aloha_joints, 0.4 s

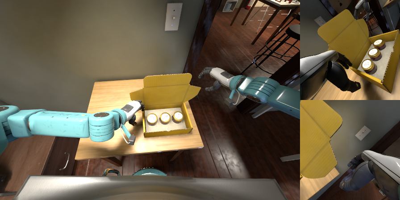R joints 51 70 -64 112 32 -20 42, 540 -265 957, 41 20 -89, 80 40 45, 53, tips 15 13 125, 21 81 126, 4 81 125. L joints 59 42 -92 134 5 -73 78, 383 60 893, 17 -13 -98, -90 39 -21, 57, tips 15 -11 125, 21 -83 125, 4 -83 126. Torso joints 325. Base. Camera 134 1 1371, 58 1 -81, 1 -100 0
[1.035, 0.726, -1.607, 2.343, 0.084, -1.268, 1.359, 0.60, 0.015, -0.011, 0.125, 0.021, -0.083, 0.125, 0.004, -0.083, 0.126, 0.888, 1.218, -1.111, 1.952, 0.564, -0.357, 0.730, 0.56, 0.015, 0.013, 0.125, 0.021, 0.081, 0.126, 0.004, 0.081, 0.125, 0.325, 0.000, 0.000, 0.000]

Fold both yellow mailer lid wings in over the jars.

[0.913, 1.064, -1.565, 2.390, -0.229, -0.991, 1.536, 0.57, 0.015, -0.011, 0.125, 0.021, -0.082, 0.125, 0.004, -0.082, 0.125, 0.892, 1.219, -1.113, 1.952, 0.567, -0.358, 0.728, 0.56, 0.015, 0.012, 0.125, 0.021, 0.081, 0.126, 0.004, 0.081, 0.125, 0.325, 0.000, 0.000, 0.000]
